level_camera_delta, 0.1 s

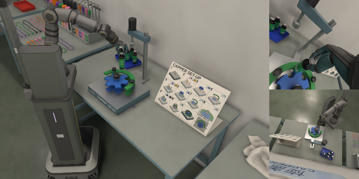R -78 789 1343, 0 100 1, 93 0 36, 17, tips 13 23 104, 21 52 106, 5 53 105. Base. Camera 1082, 1 63 77, 100 -1 0

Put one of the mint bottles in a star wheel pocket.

R511482429499517500485t502514496i498492498m500495498 B500500500
